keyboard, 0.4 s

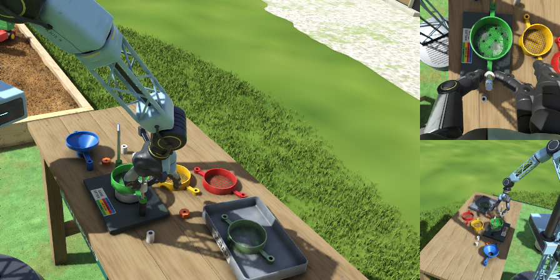R -101 754 964, -23 90 37, 86 1 51, 15, tips 0 -22 175, 30 98 175, 0 17 177, -30 94 177. Base. Camera 1652, 6 52 85, 99 -12 0

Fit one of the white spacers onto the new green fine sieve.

> f23 w1 x14
